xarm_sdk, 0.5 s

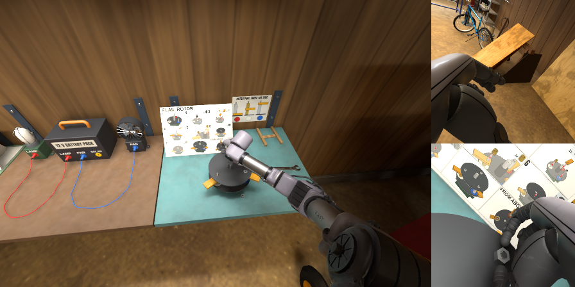R 485 -653 123, -1 0 -100, 77 -64 -1, 14, tips 15 26 108, 23 66 109, 5 43 72, -11 41 64, -27 38 58. L 538 460 521, 71 41 -57, 50 -87 0, 96, tips 15 12 123, 26 -105 124, 5 -106 125, -16 -106 122, -40 -102 103. Base. Head -58 45. Camera 203 -69 854, 37 -60 -71, -85 -53 0
right.set_servo_cartesian([484.9, -653.3, 123.2, -179.5, 0.7, 50.0])
right.set_gripper_position(121)
right.move_thumb(15.3, 25.9, 108.5)
right.move_index(22.6, 65.6, 109.3)
right.move_middle(5.0, 43.4, 71.7)
right.move_ring(-11.4, 40.6, 63.7)
right.move_little(-27.1, 37.8, 58.1)
left.set_servo_cartesian([537.8, 459.6, 521.5, 179.9, -55.1, 30.0])
left.set_gripper_position(850)
left.move_thumb(15.0, 12.0, 123.1)
left.move_index(25.9, -105.4, 124.4)
left.move_middle(5.0, -106.2, 125.3)
left.move_ring(-16.1, -106.4, 121.7)
left.move_little(-39.7, -102.0, 103.2)
base.move(0.0, 0.0, 0.0)
head.move(-58.2, 44.9)

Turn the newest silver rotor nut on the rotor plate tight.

right.set_servo_cartesian([488.0, -652.8, 125.2, -179.9, -0.1, 96.7])
right.set_gripper_position(114)
right.move_thumb(15.3, 26.2, 108.3)
right.move_index(23.0, 65.6, 109.2)
right.move_middle(5.0, 43.5, 74.0)
right.move_ring(-11.5, 40.1, 65.1)
right.move_little(-27.1, 37.7, 59.4)
left.set_servo_cartesian([538.0, 459.5, 521.6, 180.0, -55.1, 30.0])
left.move_thumb(15.0, 11.9, 123.1)
base.move(0.0, 0.1, 0.0)
